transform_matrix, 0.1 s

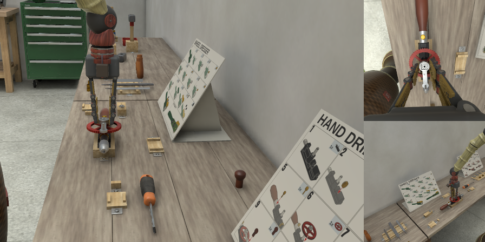R 497 131 871, -1 0 -100, 93 -36 -1, 30. Base. Camera 133 -909 1255, 49 80 -34, 86 -51 4
matrix: 0.360 0.933 -0.010 0.497 0.933 -0.360 -0.004 0.131 -0.007 -0.008 -1.000 0.871; gripper: 0.030
base: 0.000 0.000 0.000

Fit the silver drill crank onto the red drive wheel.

matrix: 0.360 0.933 -0.011 0.497 0.933 -0.360 -0.004 0.131 -0.008 -0.009 -1.000 0.872; gripper: 0.042
